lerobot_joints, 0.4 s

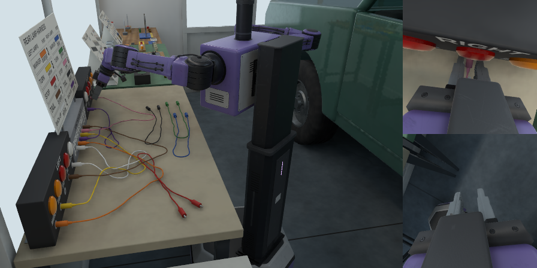R joints 94 110 93 136 -72 -87 52, 399 -411 119, 42 0 -91, -1 -100 0, 30. L joints 97 23 66 60 -78 -89 118, 701 255 46, 32 39 -87, 77 -64 0, 23. Torso joints 712. Base. Camera -648 1110 626, 56 -69 -46, -78 -63 0
{"right_j1.pos": 94.0, "right_j2.pos": 110.2, "right_j3.pos": 92.6, "right_j4.pos": 135.7, "right_j5.pos": -72.2, "right_j6.pos": -86.6, "right_j7.pos": 52.5, "right_grip.pos": 32, "left_j1.pos": 97.2, "left_j2.pos": 22.5, "left_j3.pos": 66.5, "left_j4.pos": 59.7, "left_j5.pos": -78.2, "left_j6.pos": -89.0, "left_j7.pos": 117.9, "left_grip.pos": 25, "t1.pos": 712.2, "forward.pos": 0.0, "left.pos": 0.0, "turn_left.pos": 0.0}

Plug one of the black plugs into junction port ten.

{"right_j1.pos": 94.0, "right_j2.pos": 110.2, "right_j3.pos": 92.7, "right_j4.pos": 135.9, "right_j5.pos": -72.1, "right_j6.pos": -86.7, "right_j7.pos": 52.8, "right_grip.pos": 32, "left_j1.pos": 100.6, "left_j2.pos": 25.5, "left_j3.pos": 67.4, "left_j4.pos": 68.1, "left_j5.pos": -77.4, "left_j6.pos": -92.4, "left_j7.pos": 120.8, "left_grip.pos": 25, "t1.pos": 711.8, "forward.pos": 0.1, "left.pos": 0.0, "turn_left.pos": 0.0}
